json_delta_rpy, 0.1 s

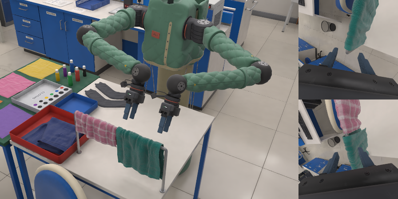R 923 232 341, 50 0 -87, -87 0 -50, 55. L 924 411 340, 50 0 -87, -87 0 -50, 59. Base. Camera 1940 863 1242, -74 -38 -56, -48 87 4

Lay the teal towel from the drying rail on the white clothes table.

{"right": {"position": {"x": 2.0, "y": -2.0, "z": -5.6}, "grip": 0.49}, "left": {"position": {"x": 2.2, "y": -1.1, "z": -5.7}, "rotation": {"roll": 0.0, "pitch": 0.1, "yaw": -0.3}, "grip": 0.52}}
